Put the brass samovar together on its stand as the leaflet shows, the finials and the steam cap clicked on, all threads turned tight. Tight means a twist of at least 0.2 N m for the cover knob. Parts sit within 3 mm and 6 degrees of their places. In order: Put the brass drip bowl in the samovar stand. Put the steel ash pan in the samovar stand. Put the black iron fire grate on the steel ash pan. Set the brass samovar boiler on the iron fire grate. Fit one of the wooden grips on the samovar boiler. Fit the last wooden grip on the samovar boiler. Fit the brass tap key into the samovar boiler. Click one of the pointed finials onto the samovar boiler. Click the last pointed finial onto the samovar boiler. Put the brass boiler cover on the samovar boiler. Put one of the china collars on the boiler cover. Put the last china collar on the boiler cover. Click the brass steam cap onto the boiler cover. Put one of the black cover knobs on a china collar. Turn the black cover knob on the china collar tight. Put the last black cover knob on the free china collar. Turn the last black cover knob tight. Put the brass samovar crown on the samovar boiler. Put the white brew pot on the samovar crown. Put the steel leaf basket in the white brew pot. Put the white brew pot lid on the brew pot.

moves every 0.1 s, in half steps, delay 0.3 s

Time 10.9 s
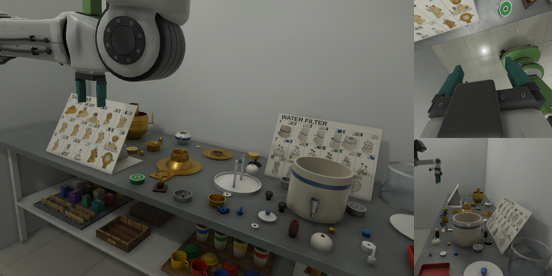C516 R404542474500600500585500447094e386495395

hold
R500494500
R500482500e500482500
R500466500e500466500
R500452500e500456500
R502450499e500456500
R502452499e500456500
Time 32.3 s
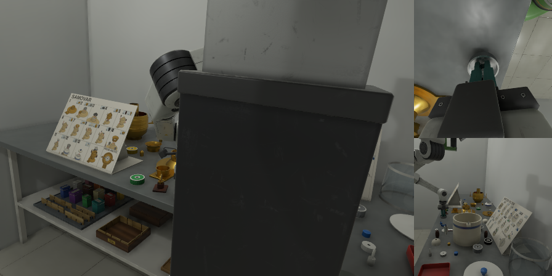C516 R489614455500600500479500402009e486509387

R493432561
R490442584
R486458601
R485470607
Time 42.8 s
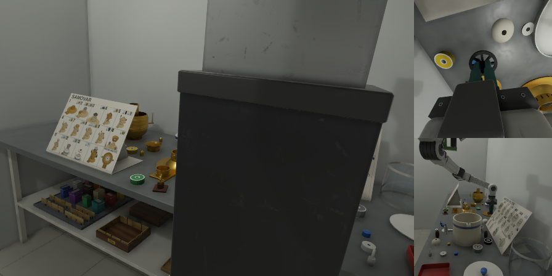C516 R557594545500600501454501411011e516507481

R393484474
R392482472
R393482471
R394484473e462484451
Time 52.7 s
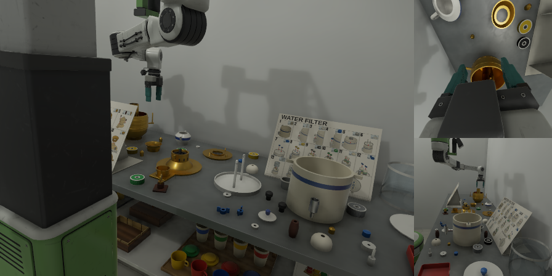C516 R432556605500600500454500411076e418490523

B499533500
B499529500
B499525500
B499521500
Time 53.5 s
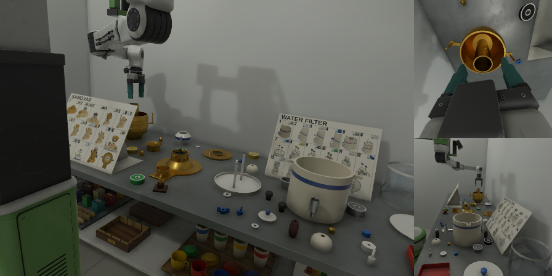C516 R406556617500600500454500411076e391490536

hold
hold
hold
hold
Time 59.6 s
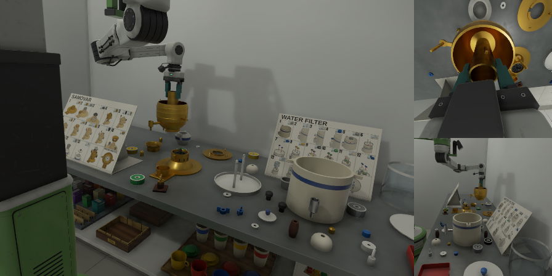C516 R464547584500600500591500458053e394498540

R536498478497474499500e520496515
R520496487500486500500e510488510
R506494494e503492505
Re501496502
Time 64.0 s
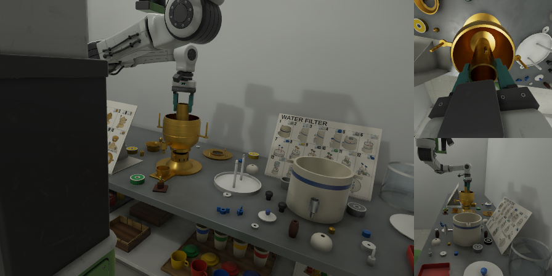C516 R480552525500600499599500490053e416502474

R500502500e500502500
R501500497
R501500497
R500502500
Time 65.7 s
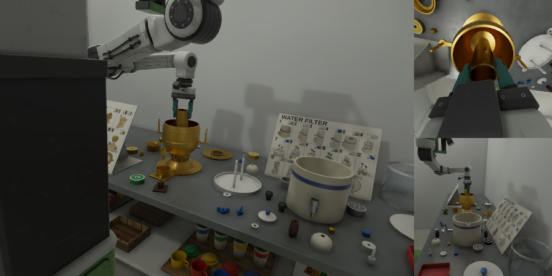C516 R480559525499600499600501490053e417505473

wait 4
R501500497
hold
hold
hold
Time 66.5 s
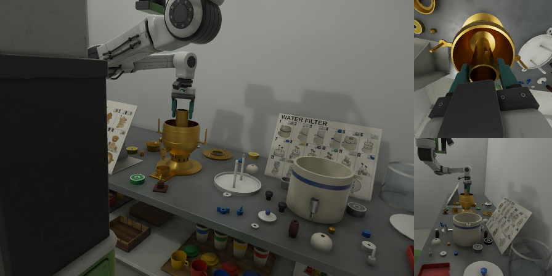C516 R480559525500600499600500490062e417505473

R500478500
R501454497500500500480e494472509
R506436491500502500500e493462512
R517430482500504500500e491446516
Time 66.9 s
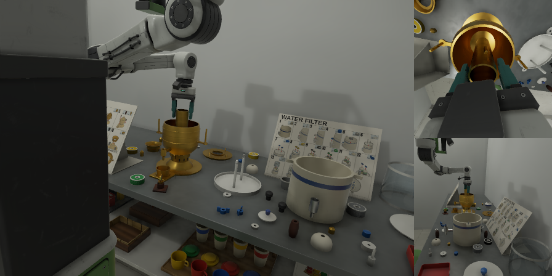C516 R480559525500600499600500490062e417505473

R536444461500508500500e496446519
R555464441500512500500e505466521
R575492440500516500500e522496533
R591510448499516498500e546514551
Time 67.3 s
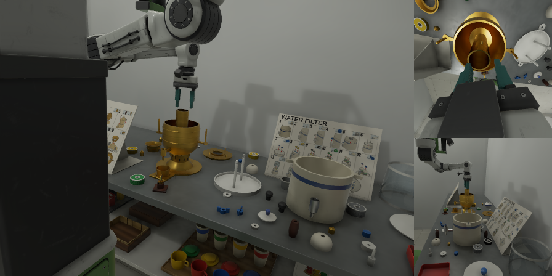C516 R482545522499600499599500488045e415498475

R600520462499516498500e561520562
R604522471500516500500e573520569
R603524474500516500500e582520568
R602522469499516498500e587520562
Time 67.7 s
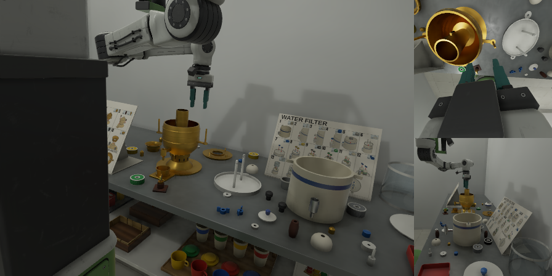C516 R499545511500600499597500477042e420495482

R601522463499514498500e587524554
R598522456500514500500e594522550
R595522448502516499500e597520543
R592520443502516499500e595520537
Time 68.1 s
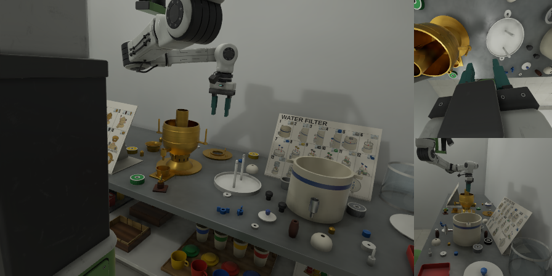C516 R524550503500600499594500465042e442500500

R587522436499516498500e598526528
R582522432499516498500e601522521
R578522426502516499500
R573522422502516499500
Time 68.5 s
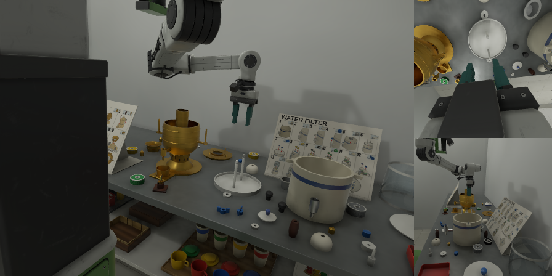C516 R541554493499600500590500456042e458503506

R567522416499516498500
R562522413499516498500
R557522409500516500500e599522489
R552522405500514500500e600518483
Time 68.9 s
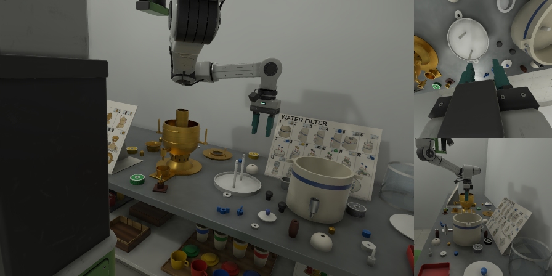C516 R558559477500600500584500445042e480508510

R544522400500514500500
R537522400499516498500
R529526401499516498500
R524534399499516498500
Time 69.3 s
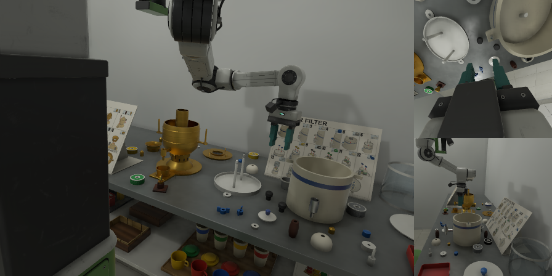C516 R569564458499600500577500436042e501513508

R516546402500516500500e571530455
R509556407500516500500e560530452
R503562411501516497500e547534451
R499568416499516498500
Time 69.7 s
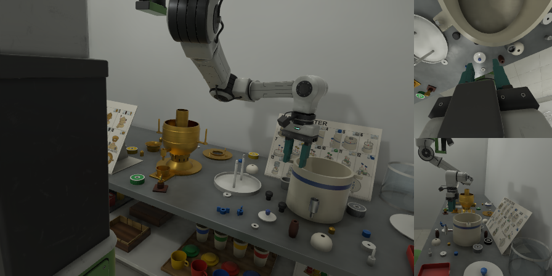C516 R575571436500600500569500427042e519520499

R498578436500516500500
R499584460500514500500
R499572481499512498500e498522479
R500552493499508498500e497510492
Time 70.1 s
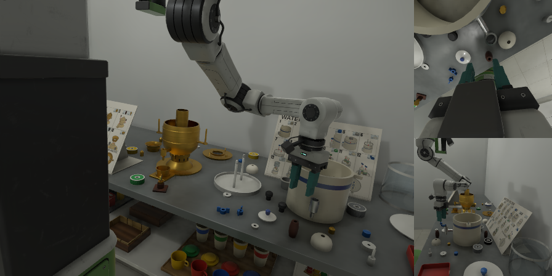C516 R576585418500600500560500420042e530527489

R500526500e496504498
hold
hold
hold
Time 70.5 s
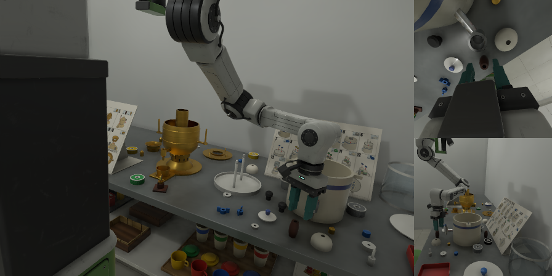C516 R576599414500600500554500416042e531532484

R490508492
R481520486
R485532488
R494538494
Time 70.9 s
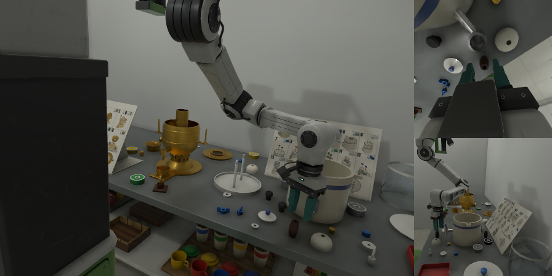C516 R576599414500600500554500416042e531532484

R497538499
R499534498
R500528500
R500520500
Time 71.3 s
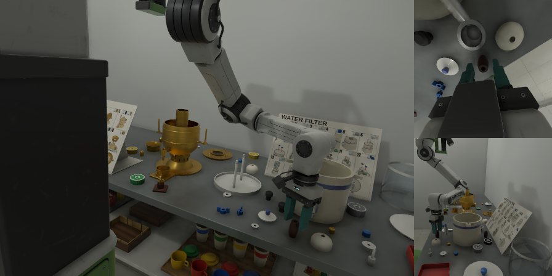C516 R573607412500600500554500416042e529536482

hold
R500502500
hold
R500500500500500500460
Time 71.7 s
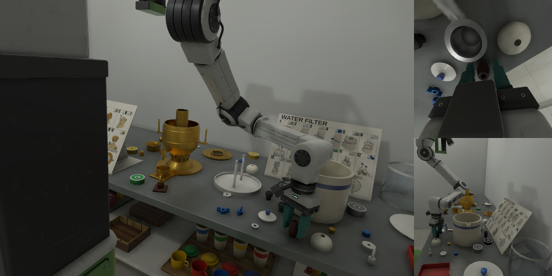C516 R573612412500600500554500416042e528538480

R500500500500500500460
R500500500500500500460
hold
R499498498500500500463
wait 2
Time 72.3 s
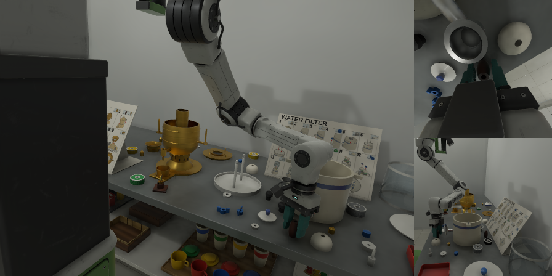C516 R573612412500600500554500416033e528538480

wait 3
R500482500e509490506
R499460503
R502434511
R502414521
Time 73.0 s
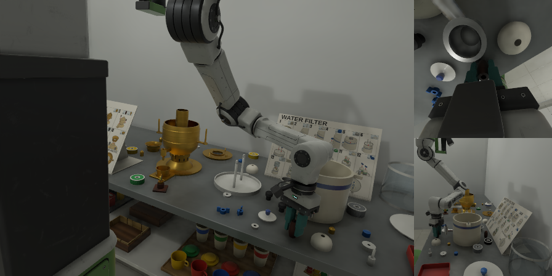C516 R573612412500600500554500416025e528538480

R503408537e502458539
R504412555e494450548
R502422574
R498434586
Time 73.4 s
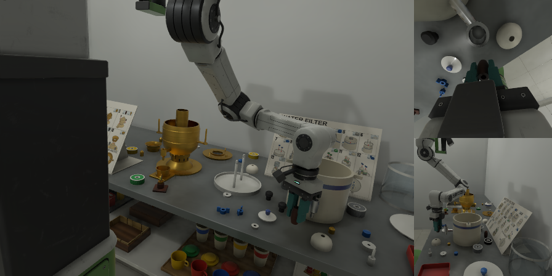C516 R573599414501600500554499416025e529533484

R494442591
R488446593
R482450594e437448553
R476458596
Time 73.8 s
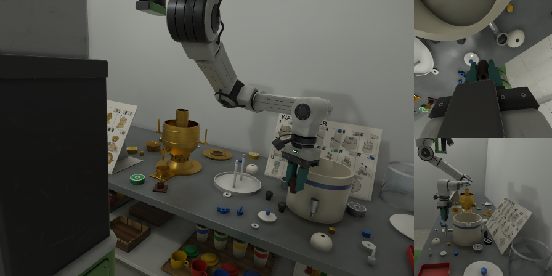C516 R573582429501600500554499416025e524523496

R468466599
R460472597
R453476595
R449478592e402458520
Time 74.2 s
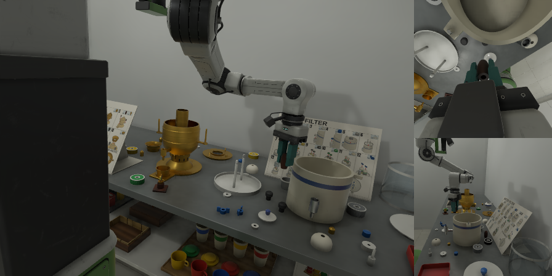C516 R570572449501600500554499416025e510513506

R442478590
R436478584
R428476580
R425476575
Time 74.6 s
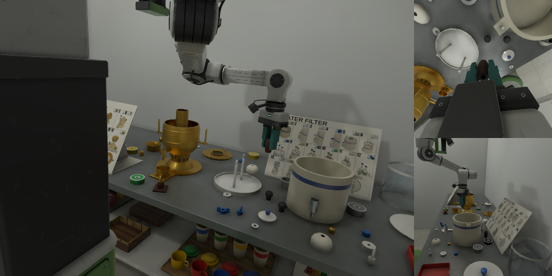C516 R560566469501600500554499416025e489505512

R419476569e396460481
R416478564e398458475
R412478559
R408478553
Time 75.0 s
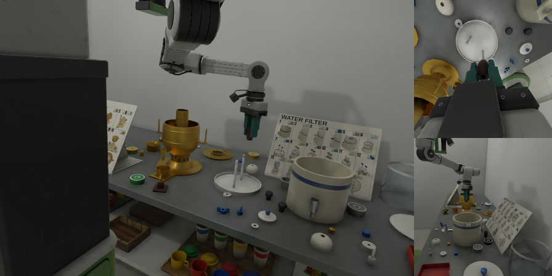C516 R545562487501600500554499416025e466498511

R404476548
R407478544e408498439
R419484545e429506444
R437496543e450502459
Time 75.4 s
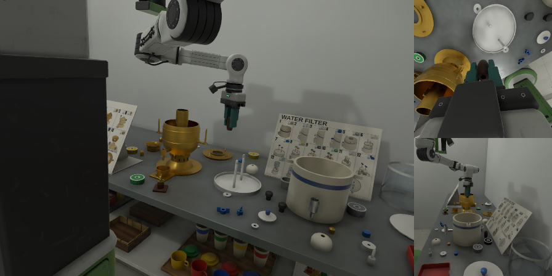C516 R526557499501600500554499416025e444490504

R462512530501502502500
R481526515
R493520504
hold
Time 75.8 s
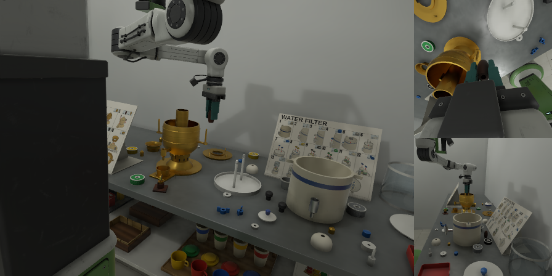C516 R509554509501600500554499416025e428489492

hold
hold
R503506501
R503512501
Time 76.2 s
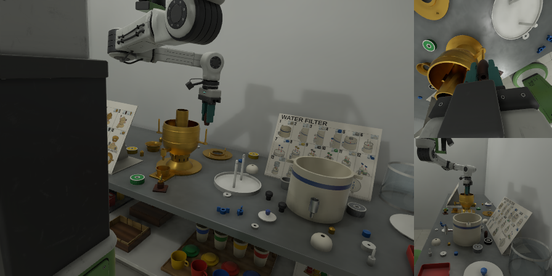C516 R507557511500600500553500415025e427491491

R503514501
R500514500
R500512500
R500510500
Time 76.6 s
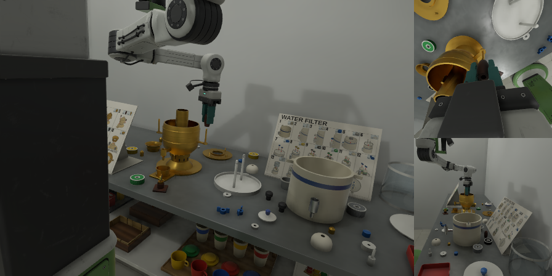C516 R507559511500600500553500415025e427492491

R500508500
R500508500
R502508499
R502508499
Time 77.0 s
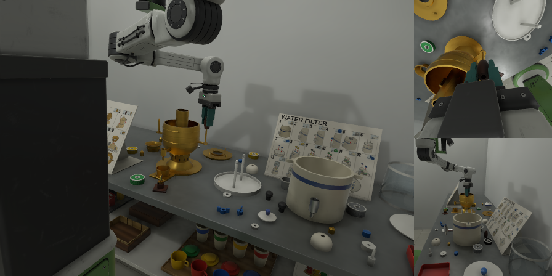C516 R507562511500600500553500415025e427493491

R500506500
hold
hold
hold
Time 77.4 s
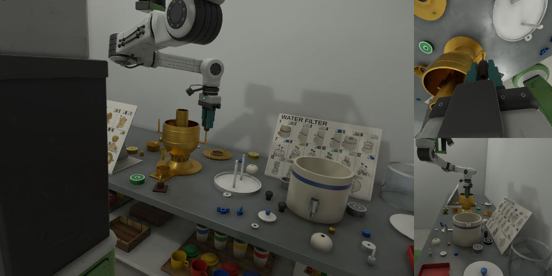C516 R507564511500600500553500415024e428494490

R500514500
R500528500
R502536499
R501536497
R502536499
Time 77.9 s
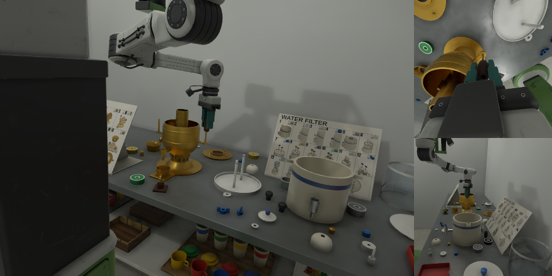C516 R507566511500600500553500415024e428496490

R502534499
R502526499
R499516498
hold
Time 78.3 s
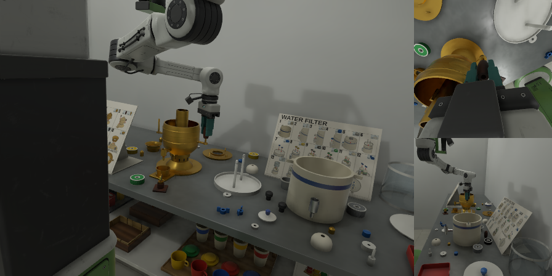C516 R507573511500600500553500415024e428500489

R502502499500500500510
hold
hold
hold
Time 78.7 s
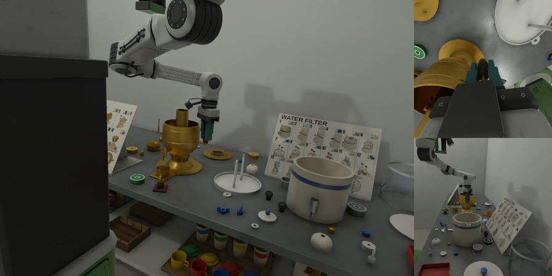C516 R507577511500600500553500415024e429502489

hold
hold
hold
hold
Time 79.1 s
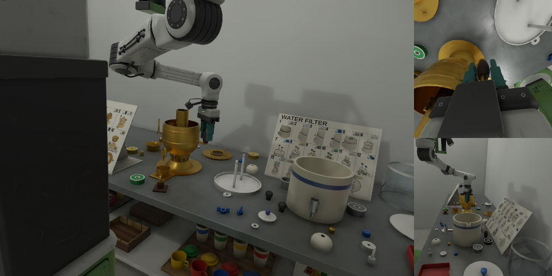C516 R507577511500600500553500415034e429502489

R500478500e495482503
R499456498e494470506
R500436500e493466507
R504430499499500498508e494462509
R521436495501508497500e507466517
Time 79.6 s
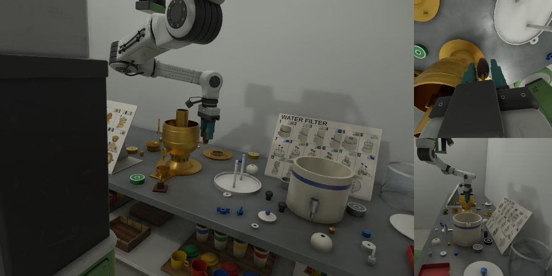C516 R507574511500600500553500415034e429501489

R545454491501516497500
R567476489502524496500
R582492486504528495500
R596506481503532493500
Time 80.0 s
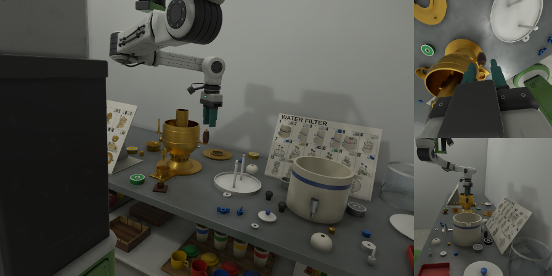C516 R510560510502600501549500413034e428493491

R605514480502534492500e585518547
R607516480502536492500e588514544
R607516481502536492500
R607516481502536492500
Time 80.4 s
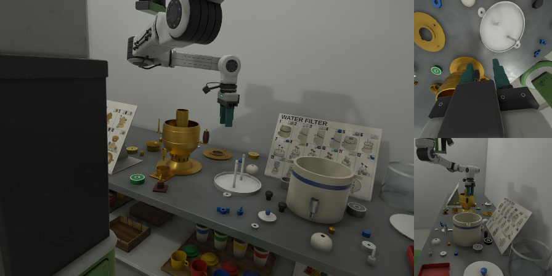C516 R529559507506600501530500405042e441495500

R608516481502536492500
R606516479500536490500e591514521
R606516479499534491500
R606516479499534491500
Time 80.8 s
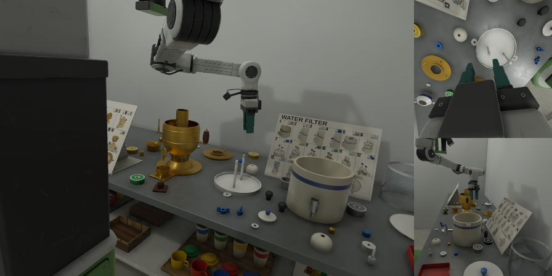C516 R555563502512599500500500400042e465500510

R606516479499536491500
R606514479499536491500e594512499
R605516477499536491500e593508495
R604518478499534491500e591510489
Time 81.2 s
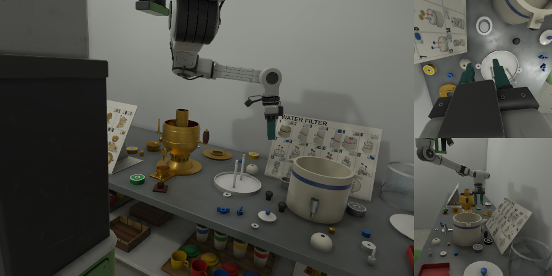C516 R575567498517598495477499403042e481502512

R598522480497534492500
R589532481496536491500
R576544485496536491500
R561556487496536493500
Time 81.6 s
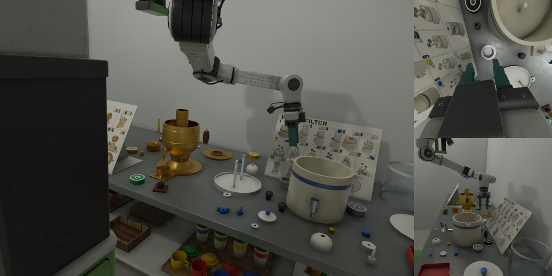C516 R597571494520597489453500412042e501504511

R548566489496536493500
R533576492496534493500
R518582495496532493500e537538465
R508570497497526495500e526530470
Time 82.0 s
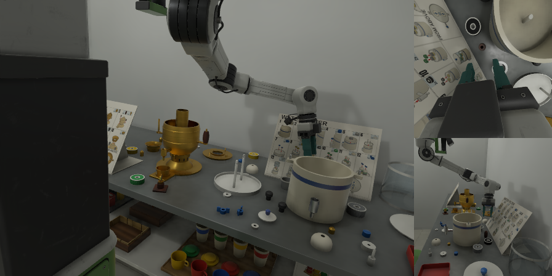C516 R612581490520596480430499428042e517510505

R500550500498518497500e517522479
R498524501
R500510500499502498500
hold
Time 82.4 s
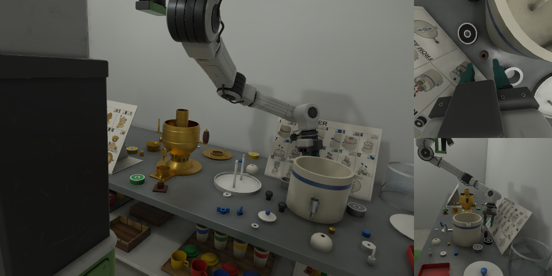C516 R616597489518594472416500446042e527519497

hold
R505504487
R512510475
R512524475
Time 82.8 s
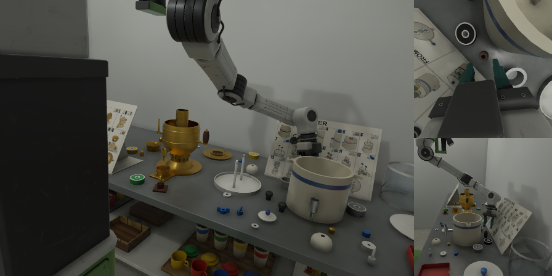C516 R616599489519594471415500447042e527520496

R507536486501500502500
R503542493
R502538499
R500530500
